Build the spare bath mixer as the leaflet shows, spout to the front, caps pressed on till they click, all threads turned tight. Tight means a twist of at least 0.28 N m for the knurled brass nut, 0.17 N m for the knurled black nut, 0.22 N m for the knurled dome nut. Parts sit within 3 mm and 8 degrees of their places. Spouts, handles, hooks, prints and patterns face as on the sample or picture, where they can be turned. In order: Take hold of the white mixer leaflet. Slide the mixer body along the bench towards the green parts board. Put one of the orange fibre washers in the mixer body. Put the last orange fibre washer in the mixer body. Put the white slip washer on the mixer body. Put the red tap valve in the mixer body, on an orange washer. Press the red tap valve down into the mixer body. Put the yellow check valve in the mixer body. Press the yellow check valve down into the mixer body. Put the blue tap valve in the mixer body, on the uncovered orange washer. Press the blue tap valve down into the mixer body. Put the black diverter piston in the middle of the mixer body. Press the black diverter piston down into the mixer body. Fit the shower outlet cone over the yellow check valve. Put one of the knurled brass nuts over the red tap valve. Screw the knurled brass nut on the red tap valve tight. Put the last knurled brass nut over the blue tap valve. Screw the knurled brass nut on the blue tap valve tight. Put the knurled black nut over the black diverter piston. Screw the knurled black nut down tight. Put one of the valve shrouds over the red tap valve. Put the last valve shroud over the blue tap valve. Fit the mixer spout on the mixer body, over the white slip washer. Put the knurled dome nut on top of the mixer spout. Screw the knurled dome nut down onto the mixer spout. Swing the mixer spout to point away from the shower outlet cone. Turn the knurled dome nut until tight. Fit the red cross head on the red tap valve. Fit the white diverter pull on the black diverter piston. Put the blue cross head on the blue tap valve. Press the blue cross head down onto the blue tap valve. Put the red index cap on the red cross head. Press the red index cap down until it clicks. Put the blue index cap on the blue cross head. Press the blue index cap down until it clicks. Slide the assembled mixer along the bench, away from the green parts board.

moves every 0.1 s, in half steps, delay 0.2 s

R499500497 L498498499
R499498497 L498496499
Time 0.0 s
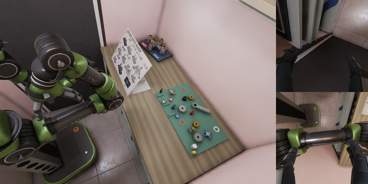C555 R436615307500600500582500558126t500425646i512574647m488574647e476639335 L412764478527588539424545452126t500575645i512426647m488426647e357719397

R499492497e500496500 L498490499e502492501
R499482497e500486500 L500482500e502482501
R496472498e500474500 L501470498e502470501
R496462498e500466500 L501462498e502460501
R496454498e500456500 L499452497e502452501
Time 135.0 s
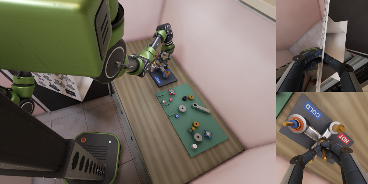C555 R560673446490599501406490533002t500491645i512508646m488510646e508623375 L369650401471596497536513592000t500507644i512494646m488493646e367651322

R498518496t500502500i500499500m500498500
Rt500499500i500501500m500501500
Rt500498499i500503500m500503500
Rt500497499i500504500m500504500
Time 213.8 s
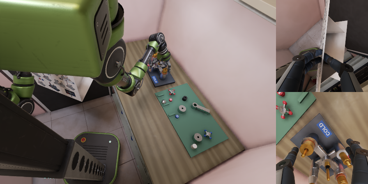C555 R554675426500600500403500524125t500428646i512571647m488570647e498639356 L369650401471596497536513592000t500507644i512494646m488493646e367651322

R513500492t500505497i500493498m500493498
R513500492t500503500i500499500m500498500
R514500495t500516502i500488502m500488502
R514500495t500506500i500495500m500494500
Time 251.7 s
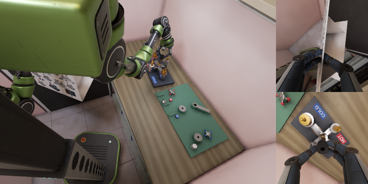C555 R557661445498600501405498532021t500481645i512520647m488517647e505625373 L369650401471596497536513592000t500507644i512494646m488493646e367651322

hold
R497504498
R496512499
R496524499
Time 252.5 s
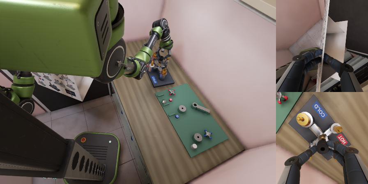C555 R556665445498600501405498532021t500481645i512520647m488517647e504626373 L369650401471596497536513592000t500507644i512494646m488493646e367651322

R498524496
hold
hold
hold
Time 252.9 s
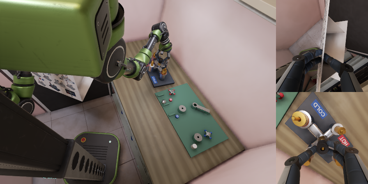C555 R556670445498600501405498532021t500481645i512520647m488517647e504627372 L369650401471596497536513592000t500507644i512494646m488493646e367651322

hold
R497504500
R496510502500500503500
R496516502
R497516500
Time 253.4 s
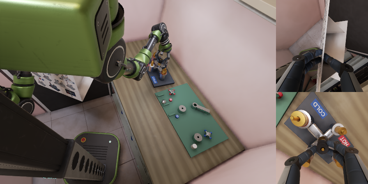C555 R556671445498600501405498532021t500481645i512520647m488517647e504627372 L369650401471596497536513592000t500507644i512494646m488493646e367651322

R498518499
R498516499500502500500
R500510497500514500500
R498504496501526498500
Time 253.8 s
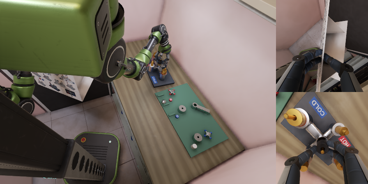C555 R556674445497600501405497532021t500481645i512520647m488517647e504627372 L369650401471596497536513592000t500507644i512494646m488493646e367651322

R500498497501536498500t500512496i500488496m500490496
R500498497500540500500t500510496i500489496m500491496
R500498497500540500500i500489497
R500498497500538500500t500508498i500492498m500493498
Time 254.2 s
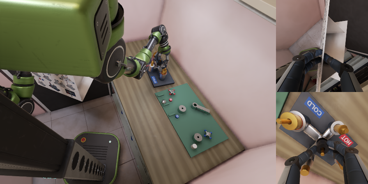C555 R556676445498600502412497548021t500481645i512520647m488517646e505625374 L369650401471596497536513592000t500507644i512494646m488493646e367651322

R500496497500528500500t500503499i500497499m500498499
R500492497t500499500i500501500m500501500
Rt500498500i500503500m500503500
Rt500496500i500504500m500503500
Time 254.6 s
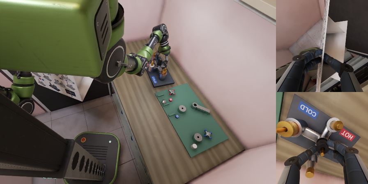C555 R556676445498600502422497562022t500480645i512521647m488518646e506623376 L369650401471596497536513592000t500507644i512494646m488493646e367651322

Rt500494500i500506500m500507500
Rt500491500i500509499m500510500
Ri500506499
Rt500495500i500503500
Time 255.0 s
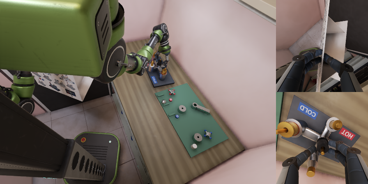C555 R556675445498600502422497563036t500473645i512527647m488525647e506622377 L369650401471596497536513592000t500507644i512494646m488493646e367651322

hold
R497498498t500496500i500504500m500504500
R490498503t500488500i500512500m500512500
R480496510498500499500t500496500i500504500m500504500
R473496517t500491500i500509500m500509500
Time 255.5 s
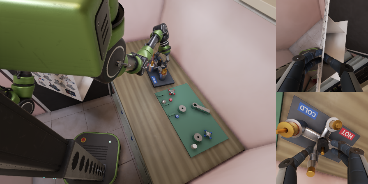C555 R556675445498600502422497563046t500468645i512531647m488531647e506622377 L369650401471596497536513592000t500507644i512494646m488493646e367651322

R469494519497500498500t500496500i500504500m500504500
R468496521t500488500i500511500m500512500
R468496521t500497500i500503500m500504500
R469494519500500497500t500490500i500510500m500510500
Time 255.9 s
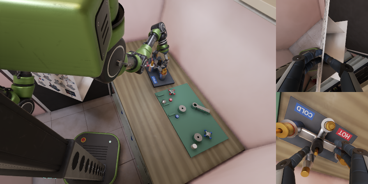C555 R553675448498600501422498563065t500458646i512541647m488540647e505621379 L369650401471596497536513592000t500507644i512494646m488493646e367651322

R470494518t500484500i500516500m500515500
R475496514t500477499i500523500m500523500
R483496510t500477497i500517500m500518500
Rt500484497i500513499m500514499
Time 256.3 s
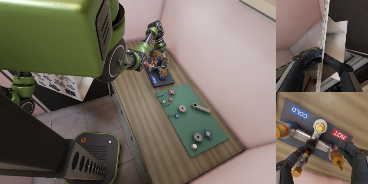C555 R548674451500600500422500563094t500441645i512552647m488552647e503619381 L369650401471596498536513592000t500507644i512494646m488493646e367651322

Rt500497500i500507499
Rt500504502
Rt500506502
hold
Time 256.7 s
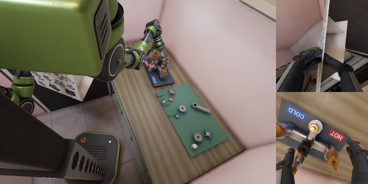C555 R546674453500600500422500563126t500419643i512573647m488573647e502618382 L369650401471596497536513592000t500507644i512494646m488493646e367651322

hold
R477500491
R457500488
R441500492498498499500
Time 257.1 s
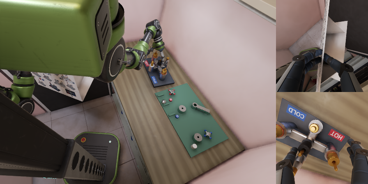C555 R546674453500600500422500563126t500425645i512574646m488574646e502619382 L369650401471596497536513592000t500507644i512494646m488493646e367651322

R442498505t500501501
R454498523
R466498540t500504502
R490498552t500505502
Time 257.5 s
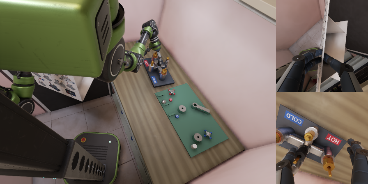C555 R539674452500600500422500563126t500422644i512574646m488574646e498622380 L369650401471596498536513592000t500507644i512494646m488493646e367651322

R511498553t500504502
R536498543502498501500t500503502
R548498522
R551496497t500499499
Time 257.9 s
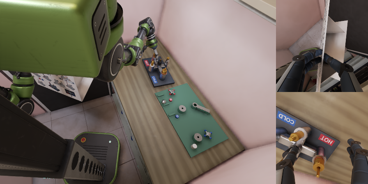C555 R536675460500600499422501563126t500426646i512574646m488574646e499611389 L369650401471596497536513592000t500507644i512494646m488493646e367651322

R548496475t500496498
R533498457t500493497
R514498446t500491496
R491498441t500490496
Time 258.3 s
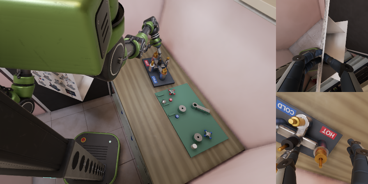C555 R543675462500600500422500562125t500432648i512574646m488574646e502607391 L369650401471596497536513592000t500507644i512494646m488493646e367651322

R473498446
R456498461t500496498
R445500480
R445500507t500504501
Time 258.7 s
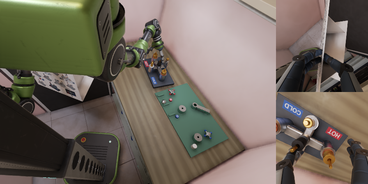C555 R545675454500600500421500562126t500421644i512574646m488574646e501618383 L369650401471596497536513592000t500507644i512494646m488493646e367651322

R452500529t500507503
R471498548t500511506
R492498556t500515507
R517500552t500515507
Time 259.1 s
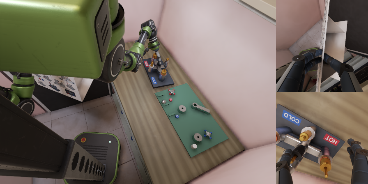C555 R537675452500600499422500563126t500413639i512574646m488574646e497621381 L369650401471596498536513592000t500507644i512494646m488493646e367651322

R535500540t500513506
R549498518t500509504
R552498496
R544500473t500502501
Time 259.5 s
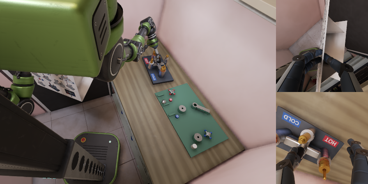C555 R538675462500600499423501563126t500428647i512574646m488574646e500607392 L369650401471596497536513592000t500507644i512494646m488493646e367651322

R532500456t500498499
R507498449t500496499
R487498449t500494498
R466496458t500494498
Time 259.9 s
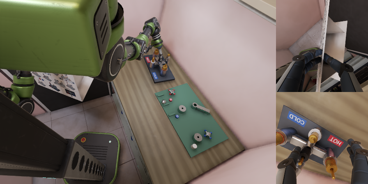C555 R545675459500600500422500563125t500432648i512574646m488574646e503610389 L369650401471596497536513592000t500507644i512494646m488493646e367651322

R455498470t500496498
R449498493
R452498515
R465498534
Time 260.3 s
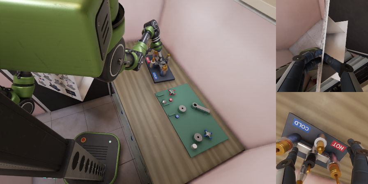C555 R541675452500600500422500563126t500426646i512574646m488574646e499620381 L369650401471596498536513592000t500507644i512494646m488493646e367651322

R482498546
R505498548
R524498542
R541498525
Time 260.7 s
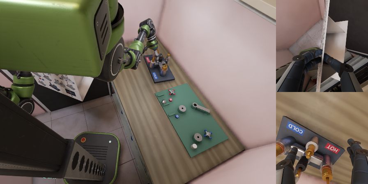C555 R535675457500600500422500563126t500425645i512574646m488574646e497615386 L369650401471596497536513592000t500507644i512494646m488493646e367651322

R550498506
R547498482
R537496465
R520498452
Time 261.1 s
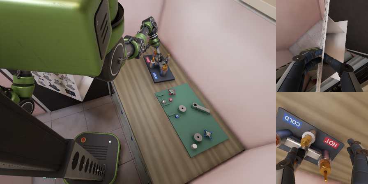C555 R542675462500600499422500562126t500425645i512574646m488574646e502607391 L369650401471596497536513592000t500507644i512494646m488493646e367651322

R502498450
R500498456
R505496466
R507496480
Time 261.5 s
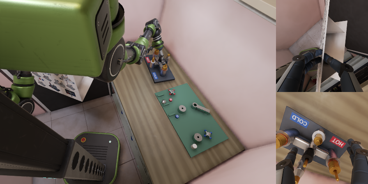C555 R545675456500600500422500563126t500425645i512574646m488574646e502614386 L369650401471596497536513592000t500507644i512494646m488493646e367651322

hold
hold
hold
hold
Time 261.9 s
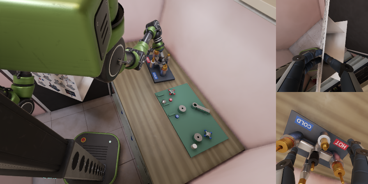C555 R546675452500600500422500562126t500425645i512574646m488574646e502618382 L369650401471596497536513592000t500507644i512494646m488493646e367651322

hold
hold
hold
hold
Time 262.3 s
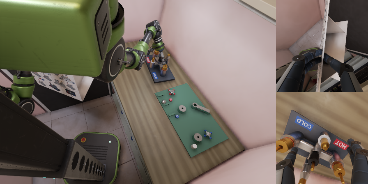C555 R546675452500600500422500562126t500425645i512574646m488574646e502618382 L369650401471596497536513592000t500507644i512494646m488493646e367651322

hold
R492498497500484500500
R484496496500468500500
R477496494500456500500
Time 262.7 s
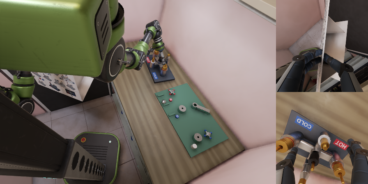C555 R546675452500600500422500562126t500425645i512574646m488574646e502618382 L369650401471596497536513592000t500507644i512494646m488493646e367651322

R477496494501452498500
R481498492501452498500
R484498491500450500500
R487498491500450500500
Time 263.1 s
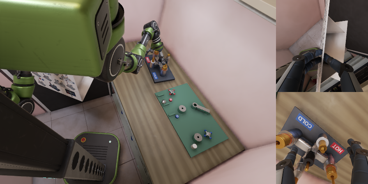C555 R543675452500600500411500545126t500425645i512574646m488574646e499623378 L369650401471596497536513592000t500507644i512494646m488493646e367651322

R485498494500452500500
R472498502502466501500
R457498516
R455498532
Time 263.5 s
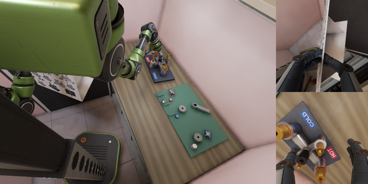C555 R541675451500600500401500515126t500425645i512574646m488574646e495630372 L369650401471596497536513592000t500507644i512494646m488493646e367651322

R466498544
R485498551
R506498556
R530498547
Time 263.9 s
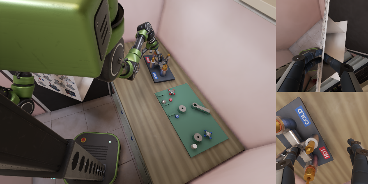C555 R535675454500600500401500511126t500426646i512574646m488574646e494629374 L369650401471596498536513592000t500507644i512494646m488493646e367651322

R545498530t500498499
R553498501t500496498
R549498476
R534498456t500496499
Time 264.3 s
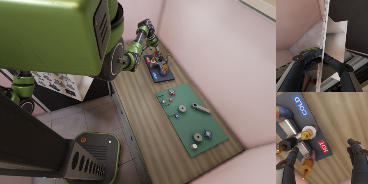C555 R537675463499600500401499511126t500427646i512574646m488574646e496621382 L369650401471596497536513592000t500507644i512494646m488493646e367651322

R518498444
R494500439t500499500
R477498444t500502501
R459500461t500504501
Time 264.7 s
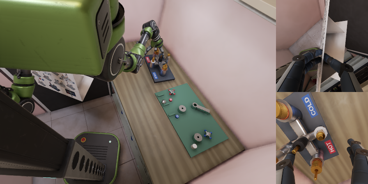C555 R544675459500600500400500510126t500421644i512574646m488574646e499623378 L369650401471596497536513592000t500507644i512494646m488493646e367651322

R448498483t500504502
R449498510
R458498531
R476498547
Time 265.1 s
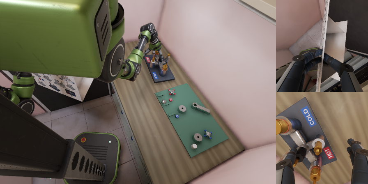C555 R539675452500600501401500510126t500424645i512574646m488574646e495630372 L369650401471596498536513592000t500507644i512494646m488493646e367651322

R496498554
R520498551t500499499
R538498540
R551498515t500497498
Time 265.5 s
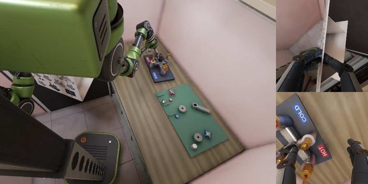C555 R534675459500600500401500511126t500427647i512574646m488574646e494624379 L369650401471596498536513592000t500507644i512494646m488493646e367651322

R554498490501500498500t500495497
R543498464t500496498
R530498452t500495498
R523498455
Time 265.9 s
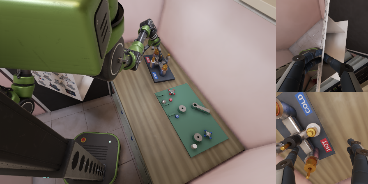C555 R542675463500600500401500510126t500427646i512574646m488574646e498621381 L369650401471596497536513592000t500507644i512494646m488493646e367651322

R518498468
R515498486
R508498496t500502501
hold
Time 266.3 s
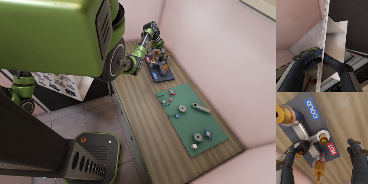C555 R546675457500600500401500510126t500422644i512574646m488574646e499624377 L369650401471596498536513592000t500507644i512494646m488493646e367651322

Rt500502501
hold
hold
hold
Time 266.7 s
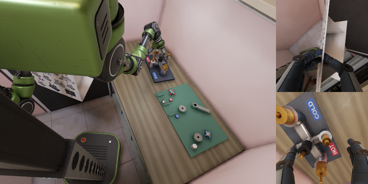C555 R547675457500600500401500511126t500424645i512574646m488574646e499624377 L369650401471596497536513592000t500507644i512494646m488493646e367651322

hold
R504498501500506500500t500504501i500498501m500499501
R510498503500514500500t500509503i500493502m500493502
R516500502500518500500t500503500i500496500m500496500
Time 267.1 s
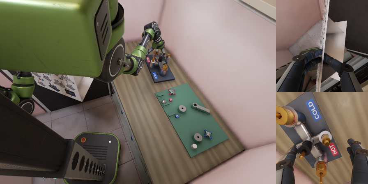C555 R547675457500600500401500511126t500425645i512574646m488574646e499624377 L369650401471596497536513592000t500507644i512494646m488493646e367651322

R517500500500520500500t500507499i500490499m500490499
R517500500500520500500t500508499i500491499m500491499
R517498500500522500500t500510499i500490499m500490499
R516500499500522500500t500510500i500490500m500489500
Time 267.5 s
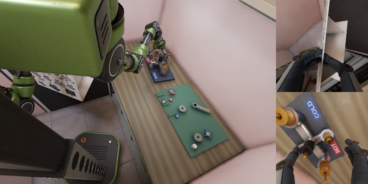C555 R549675458500600500402500519118t500432646i512567647m488567647e501621379 L369650401471596497536513592000t500507644i512494646m488493646e367651322

R517498497500520500500t500504501i500496501m500496501
R516500494500514500500t500516501i500487501m500487501
R515498493t500506500i500493500m500494500
R514500491t500508499i500490499m500491499
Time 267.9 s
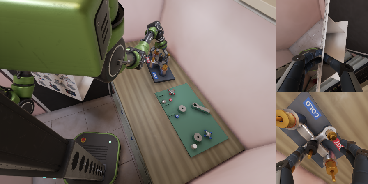C555 R552676458500600500405500531095t500443646i512555647m488555647e503617382 L369650401471596498536513592000t500507644i512494646m488493646e367651322

R513498492t500508499i500490499m500490499
R514500491t500510499i500489499m500489499
R513500492t500511500i500493500m500488500
R514500491t500508500i500498500m500493500
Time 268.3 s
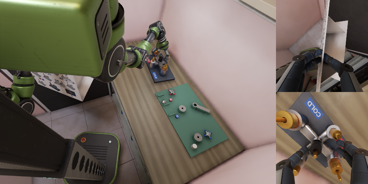C555 R555676457500600500406500534072t500454646i512543647m488544647e505616383 L369650401471596497536513592000t500507644i512494646m488493646e367651322

R513498492t500509498i500493499m500493499
R513498492t500503500i500497500m500497500
R509498494t500505500i500490500m500496500
Rt500504501i500496501m500496501
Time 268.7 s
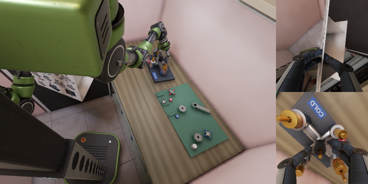C555 R557676456500600500406500534051t500466645i512536646m488533646e506616382 L369650401471596497536513592000t500507644i512494646m488493646e367651322

Rt500505500i500496500m500496500
Rt500504500i500496500m500495500
Rt500505500i500495500m500495500
Rt500505500m500495500
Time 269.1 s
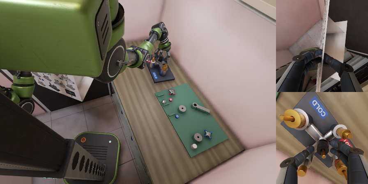C555 R559676456500600500406500534040t500472646i512529646m488528647e507616382 L369650401471596497536513592000t500507644i512494646m488493646e367651322

Rt500505500i500495500m500495500
Rt500505500i500495500m500495500
R500498497t500505500i500495500m500495500
Rt500501500i500495500m500499500
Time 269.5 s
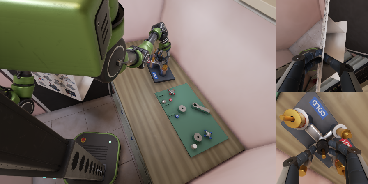C555 R559676456500600500406500534027t500478646i512523646m488522647e507616382 L369650401471596497536513592000t500507644i512494646m488493646e367651322

Rt500499500i500495500m500501500
Rt500510496i500494498m500492497
Rt500522491i500486495m500483494
Rt500524489i500484493m500481493
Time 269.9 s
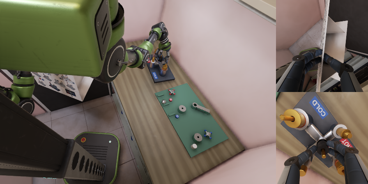C555 R559676456500600500406500534025t500479646i512520647m488522647e507616382 L369650401471596498536513592000t500507644i512494646m488493646e367651322

R499496494t500522491
R497496490t500521491
R498496482i500485494
R499496470t500522490i500484494m500480493
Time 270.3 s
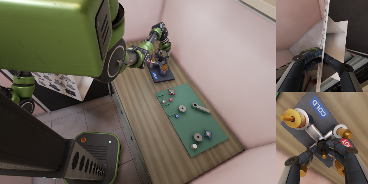C555 R559677456500600500406500534021t500482645i512518646m488520646e507616382 L369650401471596497536513592000t500507644i512494646m488493646e367651322

R500496456t500525488i500482493m500477491
R501496447t500527486i500480492m500475490
R501496447t500528485i500479491m500474489
R502496457
